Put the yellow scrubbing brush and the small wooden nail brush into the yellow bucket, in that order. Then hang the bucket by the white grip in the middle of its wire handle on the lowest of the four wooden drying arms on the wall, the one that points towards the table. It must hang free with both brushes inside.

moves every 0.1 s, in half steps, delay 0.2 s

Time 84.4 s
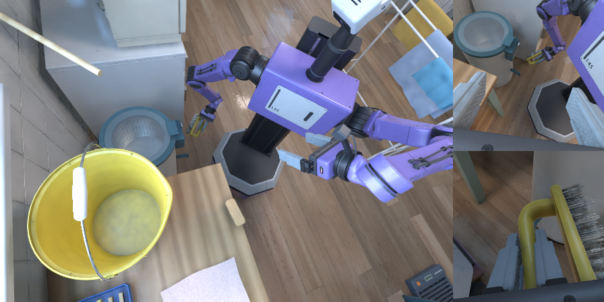C565 R516820426464561429407483534018e504714439 L570628316456568559582504557094e670606317

R502450501e500450500 L502450501e500450500
R500450500e500450500 L502450501e500450500
R500450500e500450500 L500450500e500450500
R500450500e500450500 L501450498e500450500
R500452500e500450500 L501452498e500450500
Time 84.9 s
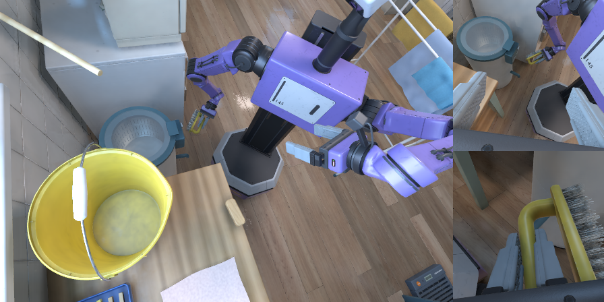C565 R516809426464561429407483534018e504703439 L570617317456568559582504557094e670595317

R500456500e504454498 L500458500e501452498
R500464500e510460498 L500464500e503456497
R502472501e507470498 L500474500e503466497
R500482500e503480500 L501482498e501478498
R500490500e500490500 L500490500e500490500
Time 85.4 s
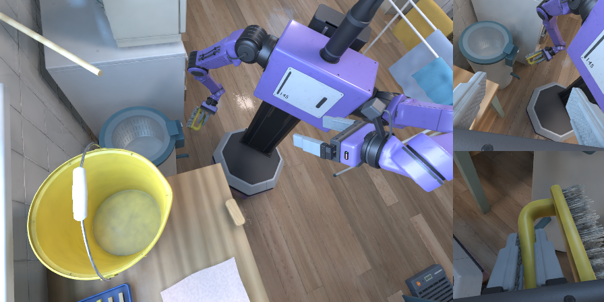C565 R516799426464561429407483533018e504693439 L570607317456568559582504557094e670584316

L500494500
hold
hold
hold
hold
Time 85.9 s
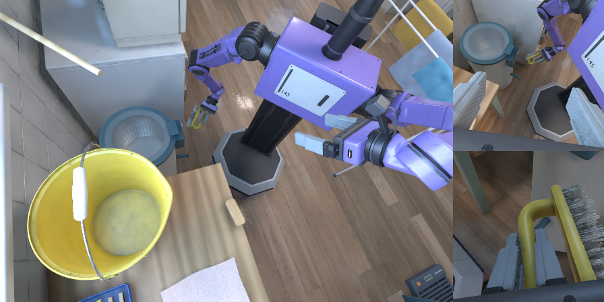C565 R516797426464561429407483533018e505690439 L570606317456568559582504557094e670581316

hold
hold
hold
hold
hold
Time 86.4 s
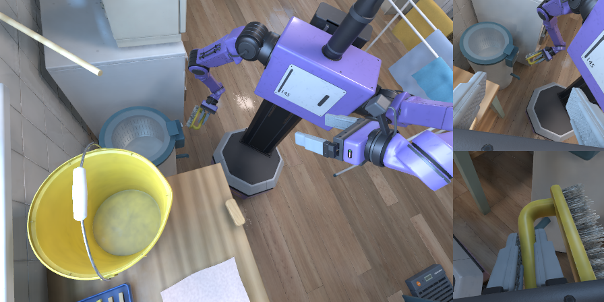C565 R516797426464561429407483534018e505690439 L570606317456568559582504557094e670581316

hold
hold
hold
hold
hold
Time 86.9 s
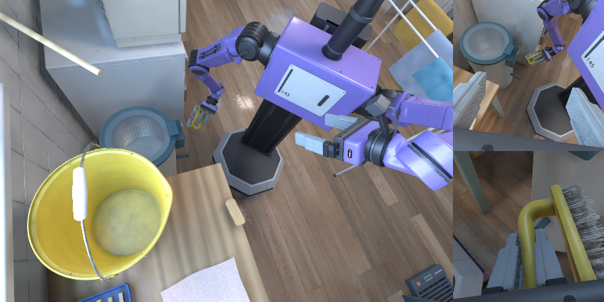C565 R516797426464561429407483534018e505690439 L570606317456568559582504557094e670581316

hold
hold
hold
hold
hold
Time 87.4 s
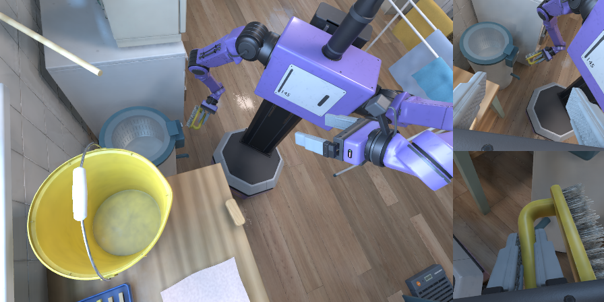C565 R516797426464561429407483534018e505690439 L570606317456568559582504557094e670581316

hold
hold
hold
hold
hold
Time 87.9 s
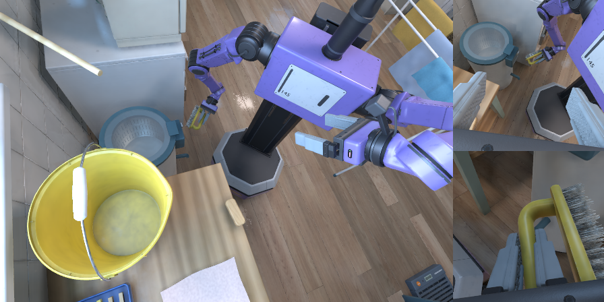C565 R516797426464561429407483534018e505690439 L570606317456568559582504557094e670581316

hold
hold
hold
hold
hold
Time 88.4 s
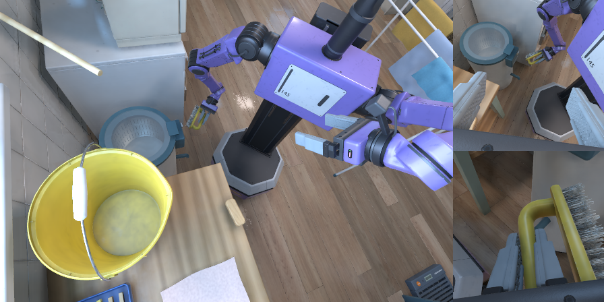C565 R516797426464561429407483534018e505690439 L570606317456568559582504557094e670581316

hold
hold
hold
hold
hold
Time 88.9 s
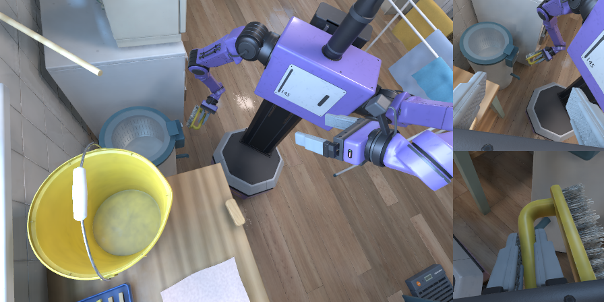C565 R516797426464561429407483534018e505690439 L570606317456568559582504557094e670581316

hold
hold
hold
hold
hold
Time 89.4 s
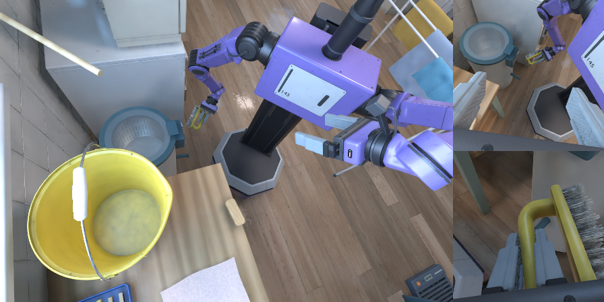C565 R516797426464561429407483534018e505690439 L570606317456568559582504557094e670581316

hold
hold
hold
hold
hold
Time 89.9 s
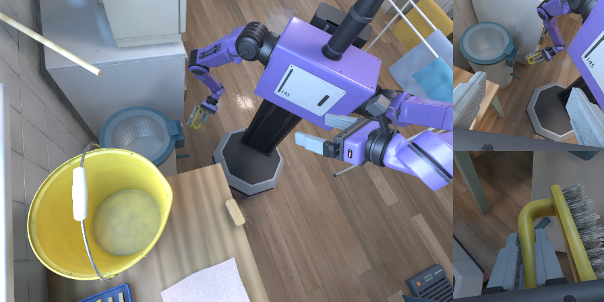C565 R516797426464561429407483534018e505690439 L570606317456568559582504557094e670581316

hold
hold
hold
hold
hold
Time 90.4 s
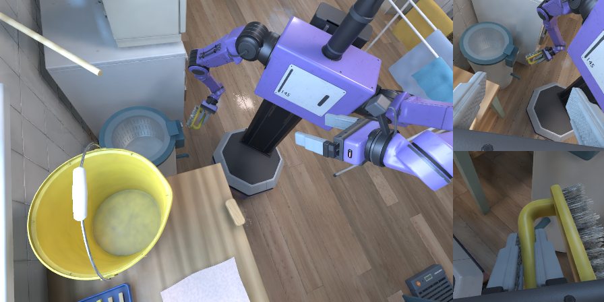C565 R516797426464561429407483534018e505690439 L570606317456568559582504557094e670581316

hold
hold
hold
hold
hold
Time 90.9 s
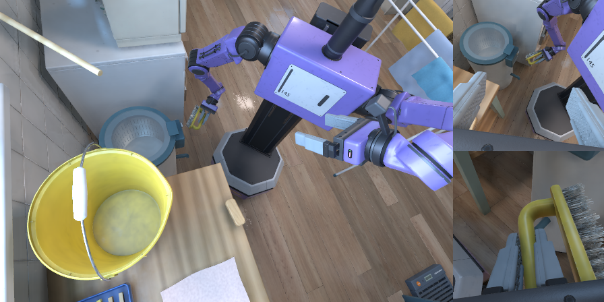C565 R516797426464561429407483534018e505690439 L570606317456568559582504557094e670581316

hold
hold
hold
hold
hold
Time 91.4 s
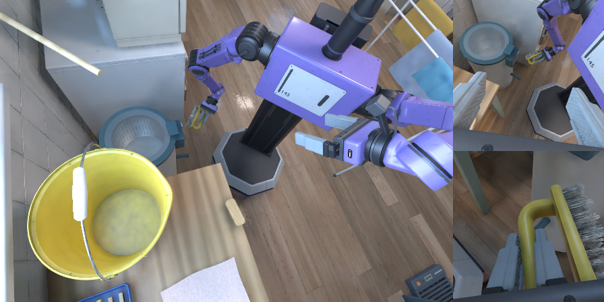C565 R516797426464561429407483534018e505690439 L570606317456568559582504557094e670581316

hold
hold
hold
hold
hold
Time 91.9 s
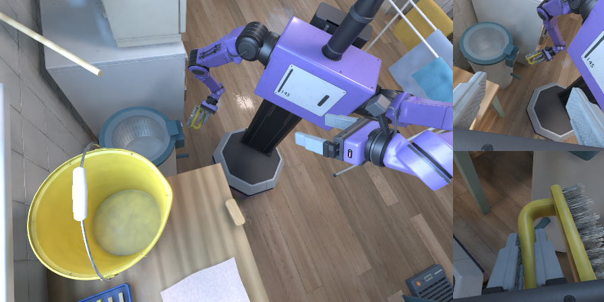C565 R516797426464561429407483534018e505690439 L570606317456568559582504557094e670581316

hold
hold
hold
hold
hold
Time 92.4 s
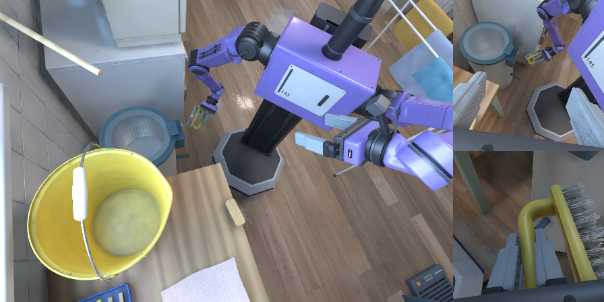C565 R516797426464561429407483534018e505690439 L570606317456568559582504557094e670581316

hold
hold
hold
hold
hold
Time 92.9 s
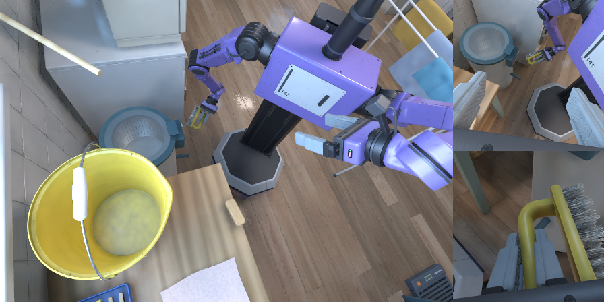C565 R516797426464561429407483534018e505690439 L570606317456568559582504557094e670581316

hold
hold
hold
hold
hold
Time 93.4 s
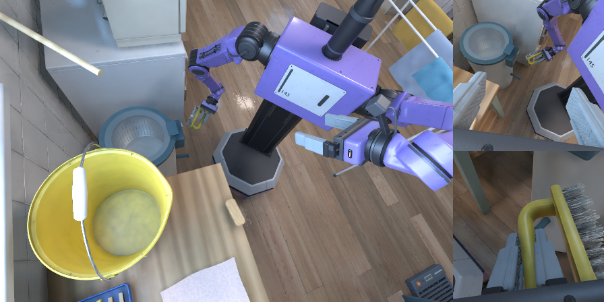C565 R516797426464561429407483534018e505690439 L570606317456568559582504557094e670581316

hold
hold
hold
hold
hold
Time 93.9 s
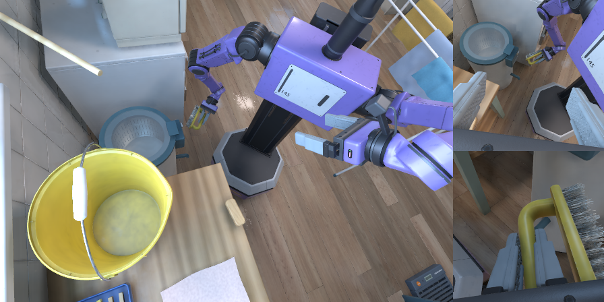C565 R516797426464561429407483534018e505690439 L570606317456568559582504557094e670581316

hold
hold
hold
hold
hold
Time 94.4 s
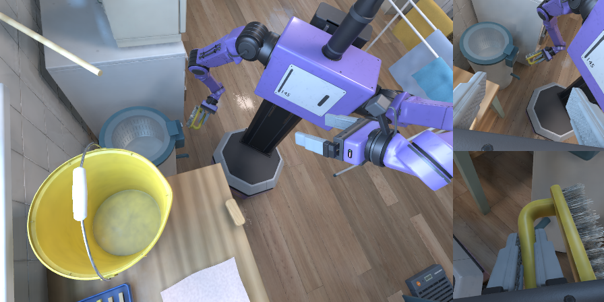C565 R516797426464561429407483534018e505690439 L570606317456568559582504557094e670581316

hold
hold
hold
hold
hold
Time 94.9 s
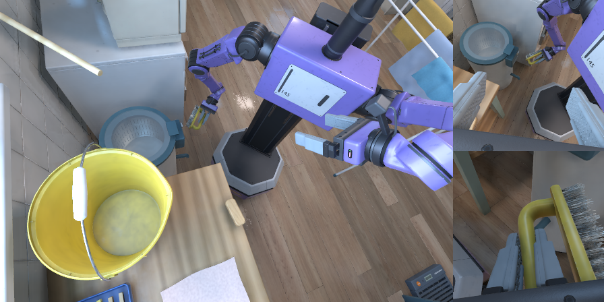C565 R516797426464561429407483534018e505690439 L570606317456568559582504557094e670581316

hold
hold
hold
hold
hold
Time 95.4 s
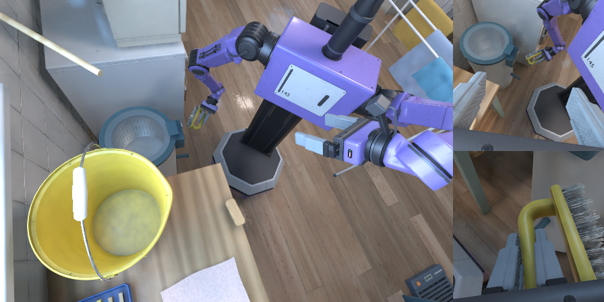C565 R516797426464561429407483534018e505690439 L570606317456568559582504557094e670581316

hold
hold
hold
hold
R503498500501498498500
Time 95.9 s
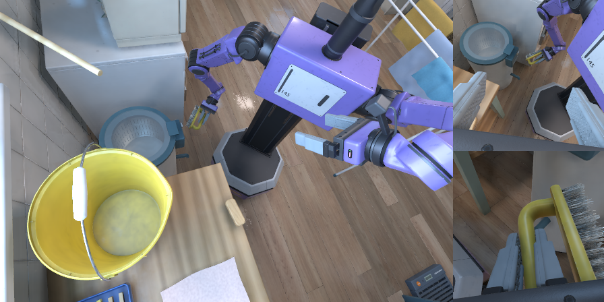C565 R516797426464561429407483534018e505690439 L570606317456568559582504557094e670581316

R508494496502492494500
R515490491505484488500
R524484486507476482500
R527480483508468478500
R531476481508464475500
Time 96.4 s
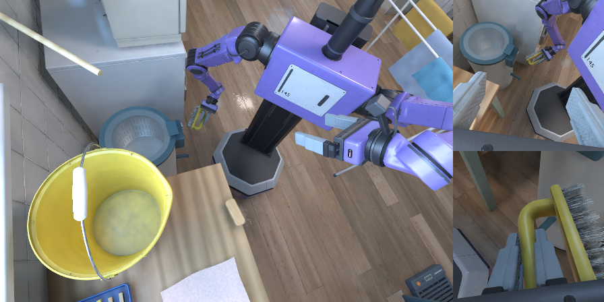C565 R517796425471563428405487528018e503689438 L570606317456568559582504557094e670581316

R531472481509464474500
R532468483510464472500
R530466483512464473500
R528462482512464473500
R527458480512464473500
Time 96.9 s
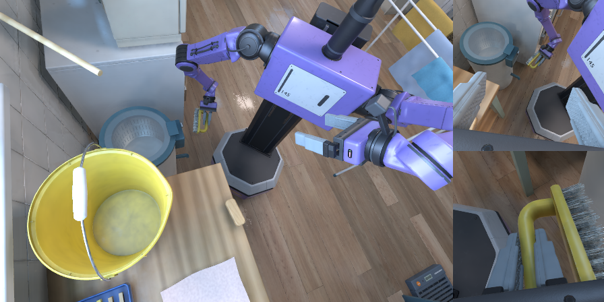C565 R524791421503571430400505502018e492680432 L570606317456568559582504557094e670581316

R527452480511464470500
R525446479511464470500
R523440478514466470500e464430462
R522434474516468471500
R519428471516468471500
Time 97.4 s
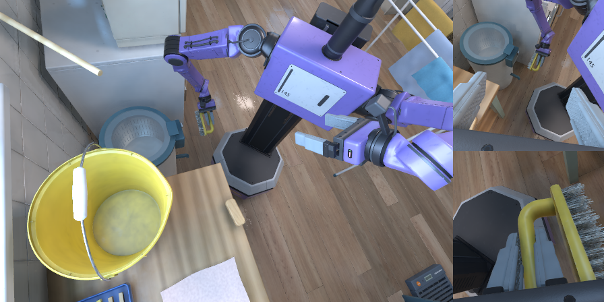C565 R530780417536573442407527477018e482667425 L570606317456568559582504557094e670581316

R517420467516468471500
R512410463519470471500e486420398
R510400459521472471500
R505390453521474471500
R504382449521476471500
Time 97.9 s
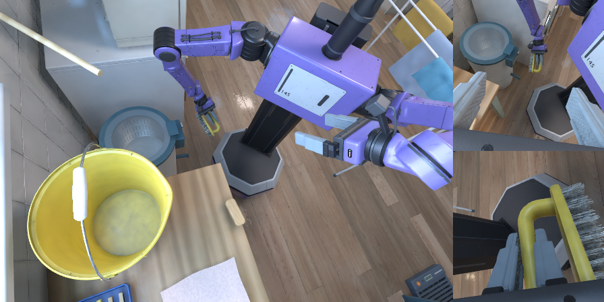C565 R534763410563569463423550462018e476649412 L570606317456568559582504557094e670581316

R499378445523480472500e542396379
R499378442523484472500e551398397
R497378438522490474500e556400419
R497380435518494476500e557402441
R493380432516498477500
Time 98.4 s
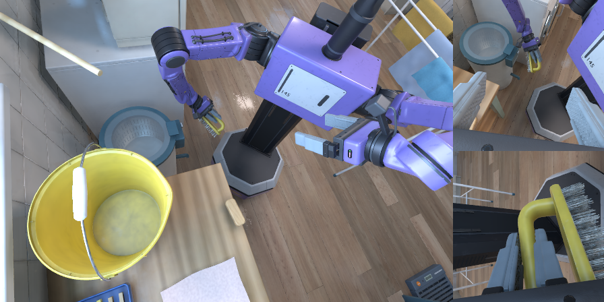C565 R534737398580558485441571462018e482627385 L570606316456568559582504557094e670581316

R493382430515502479500
R491384426513506477500
R492384421512510479500
R491386417511512478500e535424524
R492388413509516479500e533430532
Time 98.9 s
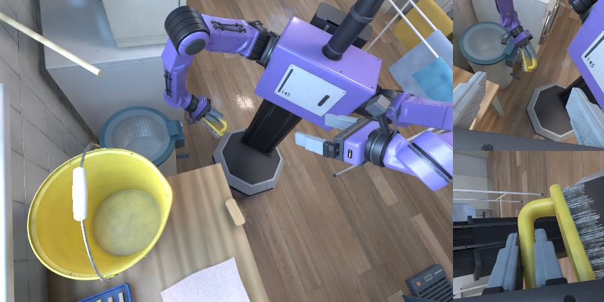C565 R533711383588546491453584471018e494605377 L570606316456568559582504557094e670581316

R491392407508520481500e527440540
R492396403507524482500e520446548
R490402396505526481500e513456547
R489408390505528481500e507466545
R489418382504532483500e502478538
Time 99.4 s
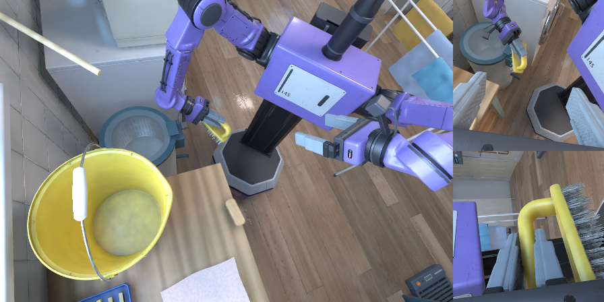C565 R531687363592535481462591483018e502589385 L570606316456568559582504557094e670581316

R488428376504536483500e499486530
R489442369503540484500e494496516
R488456363503542484500e493506502
R490472362501542486500e490514487
R489488366501540486500e488524477
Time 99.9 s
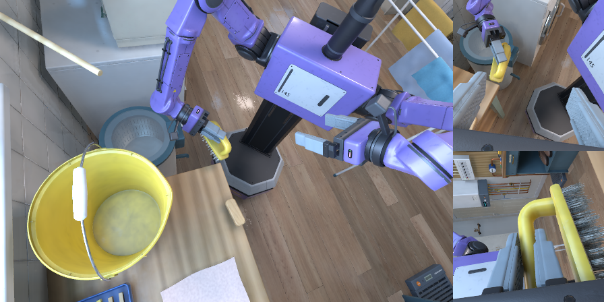C565 R528671336588524459471596495018e502584392 L570606317456568559582504557094e670581316

R488500376500538487500e486530470
R489512387500534487500e485536464
R492518400500530487500e485542462
R492524413499526489500e485546462
R493528427497522487500e484548466
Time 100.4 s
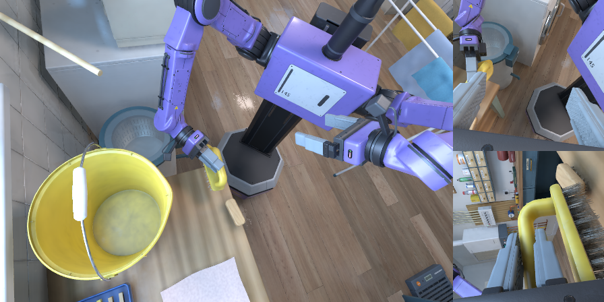C565 R526670309576516437481598502018e500589387 L570606316456568559582504557094e670581316

R493530440497518487500e483550468
R495530452497514487500e484548472
R495528462496510489500
R496526471495508491500
R497522479495504491500
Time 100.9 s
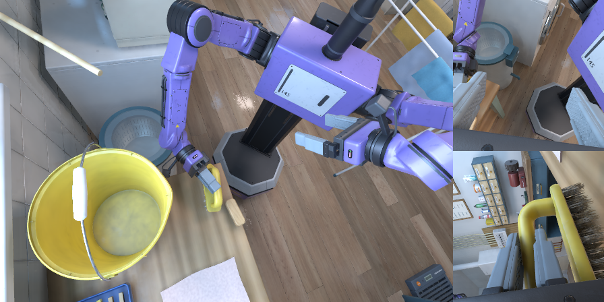C565 R525677294568509427491600503018e496600379 L570606316456568559582504557094e670581316

R496520486496504492500
R496516492498502493500
R498510496
R500504497500500497517
hold
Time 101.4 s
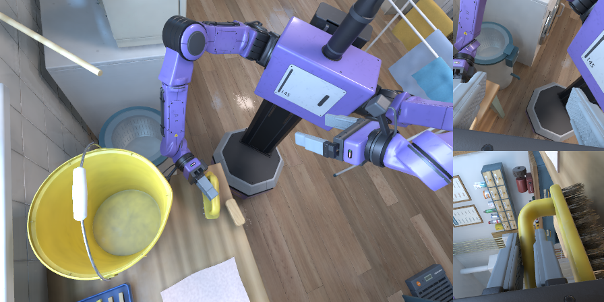C565 R524682290566502425497600500018e493609376 L570606316456568559582504557094e670581316

hold
hold
hold
hold
hold
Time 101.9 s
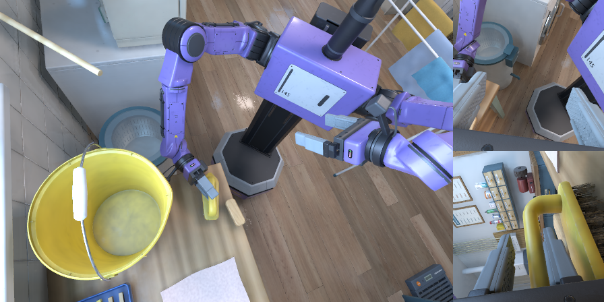C565 R524682290566502425498600500035e493610376 L570606316456568559582504557094e670581316

hold
hold
hold
hold
hold
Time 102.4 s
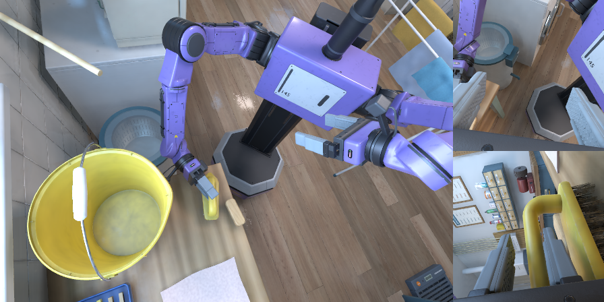C565 R524682290566502425498600500035e493610376 L570606316456568559582504557094e670581316

hold
hold
hold
hold
hold
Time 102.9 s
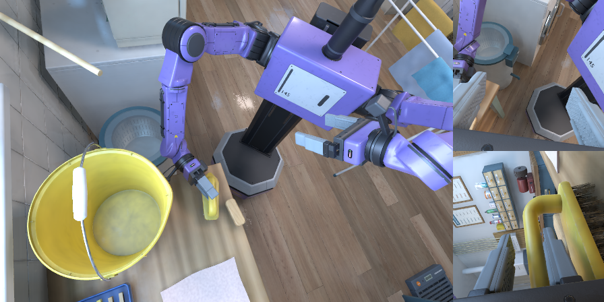C565 R524682290566502425498600500035e493610376 L570606316456568559582504557094e670581316

hold
hold
hold
hold
hold
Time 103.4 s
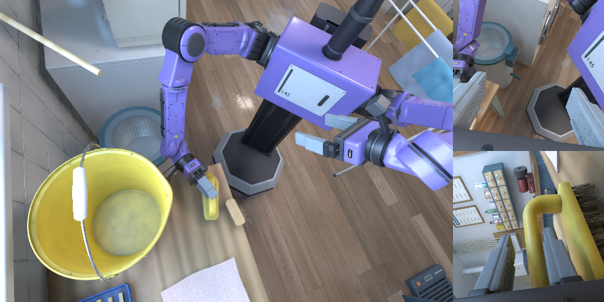C565 R524682290566502425498600500035e493610376 L570606316456568559582504557094e670581316

hold
hold
hold
hold
hold
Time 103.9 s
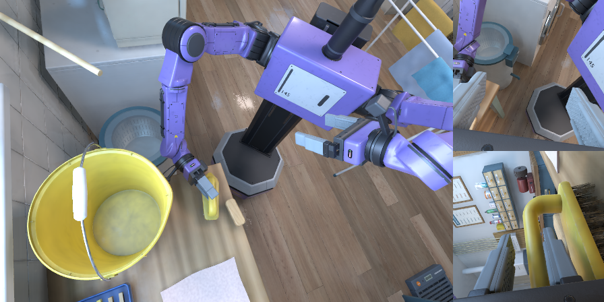C565 R524682290566502425498600500035e493610376 L570606316456568559582504557094e670581316

hold
hold
hold
hold
hold
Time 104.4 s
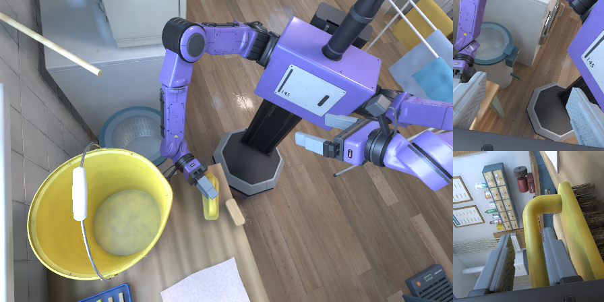C565 R524682290566502425498600500035e493610376 L570606316456568559582504557094e670581316

hold
hold
hold
hold
hold
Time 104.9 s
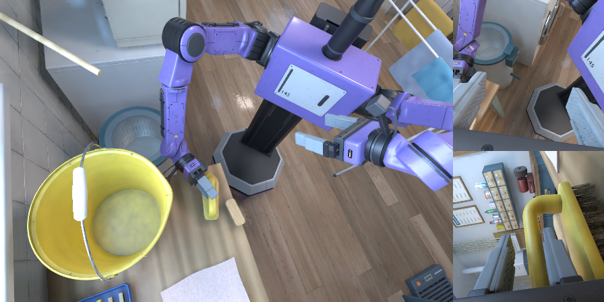C565 R524682290566502425498600500035e493610376 L570606316456568559582504557094e670581316

hold
hold
hold
hold
hold
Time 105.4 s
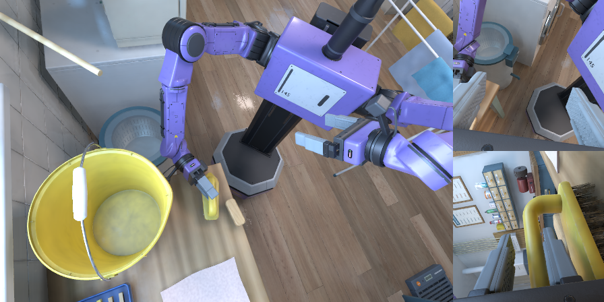C565 R524682290566502425498600500035e493610376 L570606316456568559582504557094e670581316

hold
hold
hold
hold
hold
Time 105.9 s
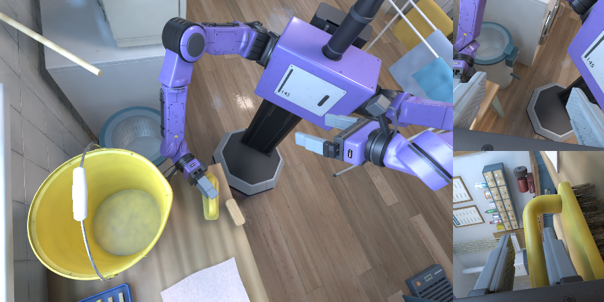C565 R524682290566502425498600500035e493610376 L570606316456568559582504557094e670581316

hold
hold
hold
hold
hold
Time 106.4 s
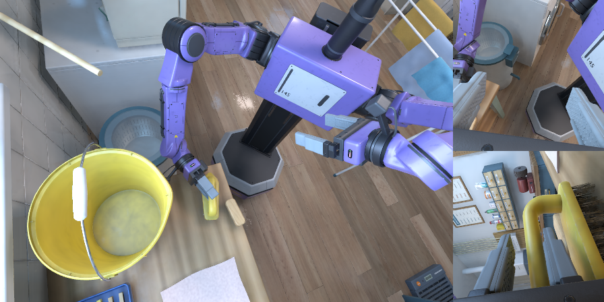C565 R524682290566502425498600500035e493610376 L570606316456568559582504557094e670581316

hold
hold
hold
hold
hold
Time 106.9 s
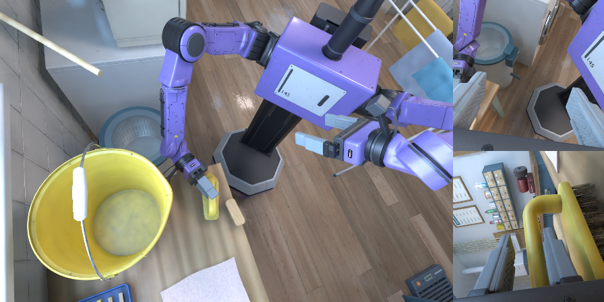C565 R524682290566502425498600500035e493610376 L570606316456568559582504557094e670581316

hold
hold
hold
hold
hold
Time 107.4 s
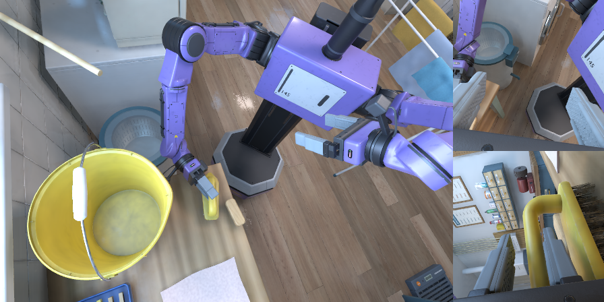C565 R524682290566502425498600500035e493610376 L570606316456568559582504557094e670581316

hold
hold
hold
hold
hold
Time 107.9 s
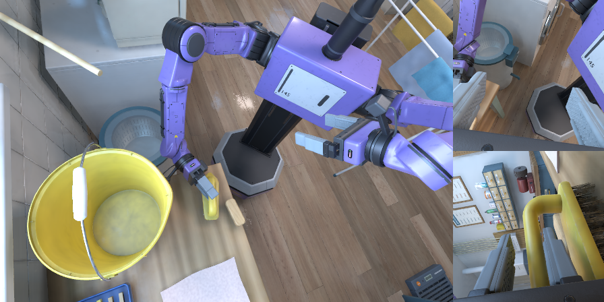C565 R524682290566502425498600500035e493610376 L570606316456568559582504557094e670581316

hold
hold
hold
hold
R500506500
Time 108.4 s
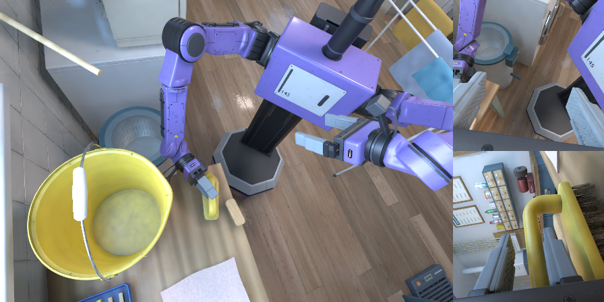C565 R524682290566502425498600500035e493610376 L570606316456568559582504557094e670581316

R499510502
R491508511
R481504523
R471500535e488494521
R464500543e487492525
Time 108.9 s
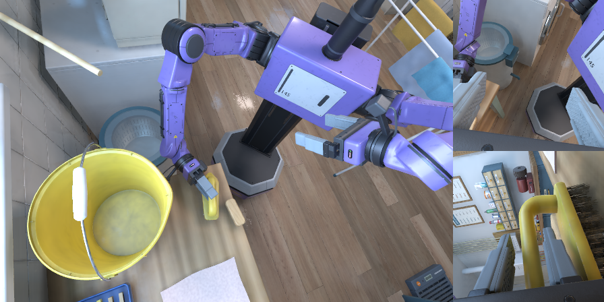C565 R523683291566502425498600500035e492611376 L570606316456568559582504557094e670581316

R461498548499500502500e486494527
R460498545497498503503e486492530
R469494537496494515500
R481490523491490526503
R493488515488486537500
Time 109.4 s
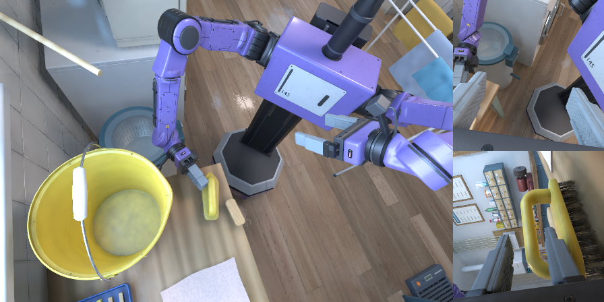C565 R515683301566502425497600499038e489609381 L570606316456568559582504557094e670581316

R501488508485486540503
R502488507485486540500
R502488507485488540503e529464490
R499488507484488538500e530464491
R502488507484490538503
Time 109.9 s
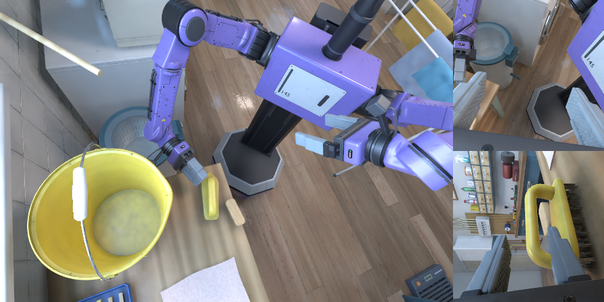C565 R513681304571514431470595488047e492602382 L570606316456568559582504557094e670581316

R505490507482492537500
R505490507481494539503
R505490507481496539500
R505490507481498539504
R506492505481502539500e538460501
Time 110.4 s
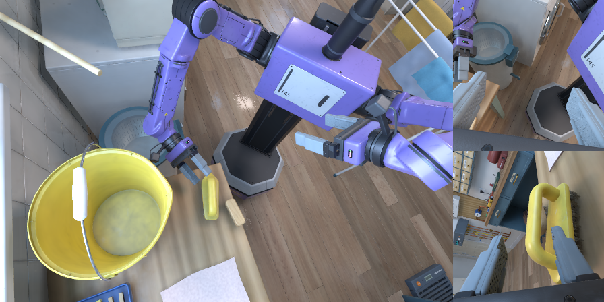C565 R514678305569526432445579474053e499594381 L570606316456568559582504557094e670582316

R509492502483504540503
R512492502483506540500
R513490500484508538500
R513490500487512538500
R514492499489514538500
